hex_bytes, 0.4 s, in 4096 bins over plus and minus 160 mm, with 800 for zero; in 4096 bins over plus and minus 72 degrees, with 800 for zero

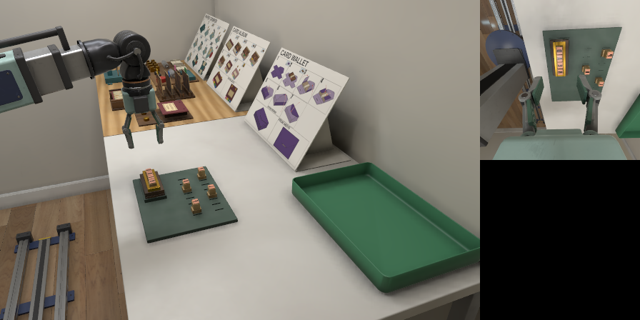R -244 409 871, 0 100 0, 94 0 35, 60. Base. Camera 1367, -1 47 88, 100 2 0

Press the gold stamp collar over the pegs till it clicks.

done
